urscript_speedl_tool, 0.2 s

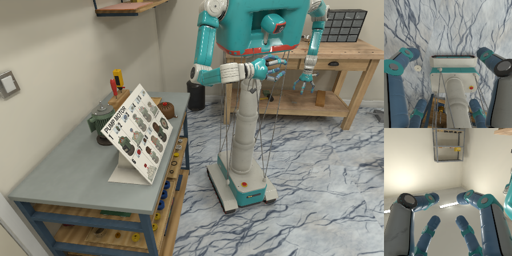R 339 308 867, 97 -1 25, -18 -71 68, 38, tips 0 -26 123, 25 0 123, 0 26 123, -26 0 123. L 779 709 1493, 0 100 -1, 86 0 -50, 104, tips 0 59 123, 58 0 123, 0 -58 123, -59 0 123. Base. Camera 1528, -2 56 83, 100 3 0

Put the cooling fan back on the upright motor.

speedl(in_tool([0.000, 0.002, 0.000, 0.00, 0.00, 0.00]), a=5) # right
rq_move(178) # right
set_thumb([0.000, 0.000, 0.000]) # right
set_index([0.000, 0.000, 0.000]) # right
set_middle([0.000, 0.000, 0.000]) # right
set_ring([0.000, 0.000, 0.000]) # right
speedl(in_tool([0.000, 0.000, 0.000, 0.00, 0.00, 0.00]), a=5) # left
rq_move(45) # left
set_thumb([0.000, 0.000, 0.000]) # left
set_index([0.000, 0.000, 0.000]) # left
set_middle([0.000, 0.000, 0.000]) # left
set_ring([0.000, 0.000, 0.000]) # left
set_base([0.001, -0.020, 0.64])
